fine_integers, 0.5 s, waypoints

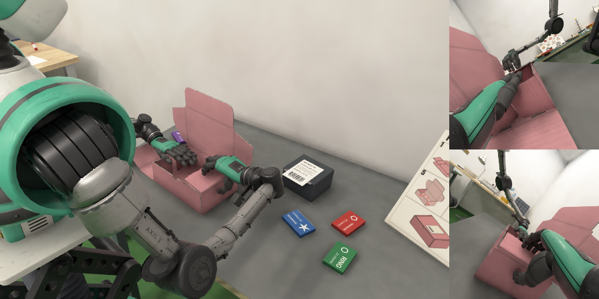R 431 -87 862, 0 58 -81, 1 81 58, 56, tips 15 12 124, 21 81 125, 4 84 125, -13 83 122, -28 92 108. L 429 102 791, -12 -56 -82, -7 83 -55, 28, tips 52 -106 74, 26 -143 97, 4 -153 102, -18 -145 98, -40 -122 87. Base. Camera -119 -643 1510, 61 56 -56, 68 -73 0
43128,-8684,86217,-114,-29877,-9605,5620,1482,1170,12424,2107,8137,12536,377,8444,12539,-1267,8298,12190,-2769,9183,10830,42892,10159,79132,524,-28780,8730,2760,5156,-10560,7389,2639,-14312,9662,397,-15328,10238,-1782,-14484,9752,-3962,-12188,8656,0,0,0

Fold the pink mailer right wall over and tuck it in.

43314,-8617,85053,-74,-30370,-8313,3973,1511,2275,12325,2095,7435,12460,373,7907,12455,-1267,7545,12195,-2742,7757,10891,42612,10121,78107,635,-28493,8648,2877,5115,-10439,7484,2646,-14321,9651,393,-15326,10242,-1788,-14514,9698,-4068,-12190,8543,-12,-4,-3
